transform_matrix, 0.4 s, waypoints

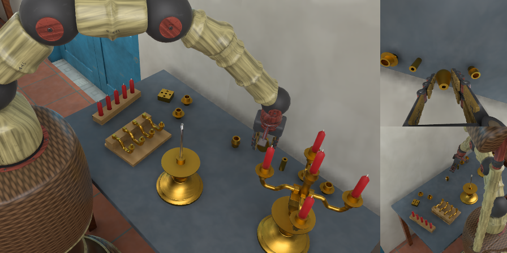R 742 -284 813, 27 16 -95, -50 87 0, 43. Base. Camera -22 -741 1700, 48 53 -70, 77 -64 4
matrix: -0.823 -0.499 0.270 0.742 -0.475 0.866 0.156 -0.284 -0.312 0.000 -0.950 0.813; gripper: 0.043
base: 0.000 0.000 0.000

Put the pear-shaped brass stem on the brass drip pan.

matrix: -0.825 -0.500 0.264 0.626 -0.474 0.866 0.160 -0.256 -0.309 0.007 -0.951 0.927; gripper: 0.033
